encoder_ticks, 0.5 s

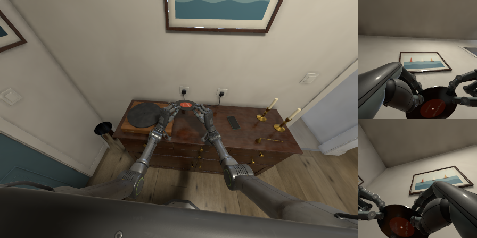R joints 29 -1 42 155 -69 -133, 736 -44 1024, 65 75 8, 9 -18 98, 11, tips 18 42 148, 28 71 149, 8 71 149, -12 50 68, -26 49 62. L joints 18 -2 62 -27 52 43, 724 73 1031, 79 -61 -1, -9 -11 -99, 0, tips 18 -48 148, 28 -63 149, 8 -63 149, -12 -49 67, -26 -50 61. Torso joints 886. Camera 134 8 1611, 65 6 -76, 10 -100 0
2374,2037,2522,3817,1264,530,11,18,42,148,28,71,149,8,71,149,-12,50,68,-26,49,62,2257,2025,2759,1738,2643,2532,0,18,-48,148,28,-63,149,8,-63,149,-12,-49,67,-26,-50,61,886

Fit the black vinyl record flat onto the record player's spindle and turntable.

2374,2037,2522,3817,1264,530,41,18,26,148,28,86,149,8,85,149,-12,48,76,-25,47,68,2258,2025,2758,1739,2644,2532,0,19,-62,142,26,-56,146,7,-56,145,-12,-50,67,-25,-49,61,886
